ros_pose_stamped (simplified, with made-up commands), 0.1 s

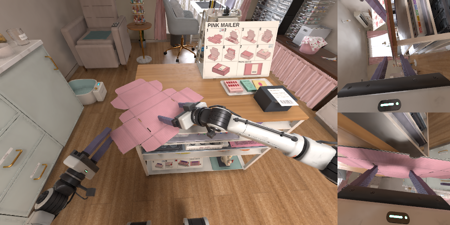R 570 -38 720, 66 52 -55, -62 79 0, 116. L 470 226 702, 89 -45 0, 0 0 -100, 45. Base. Head -3 48. Camera 148 -4 1182, 67 -4 -74, -5 -100 0
right_pose: {position: {x: 0.5703, y: -0.0377, z: 0.7195}, orientation: {x: -0.288, y: 0.832, z: 0.156, w: 0.448}}
right_gripper: {position: 0.1158}
left_pose: {position: {x: 0.4699, y: 0.2263, z: 0.7016}, orientation: {x: -0.371, y: 0.601, z: -0.602, w: 0.372}}
left_gripper: {position: 0.0451}
base: {forward: 0.0000, left: 0.0000, turn_left: 0.000}
head: {pan: -0.053, tilt: 0.838}

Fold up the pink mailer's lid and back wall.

right_pose: {position: {x: 0.5698, y: -0.0384, z: 0.7165}, orientation: {x: -0.287, y: 0.834, z: 0.156, w: 0.444}}
left_pose: {position: {x: 0.5102, y: 0.2409, z: 0.7008}, orientation: {x: -0.341, y: 0.618, z: -0.619, w: 0.343}}
base: {forward: 0.0002, left: 0.0000, turn_left: 0.000}
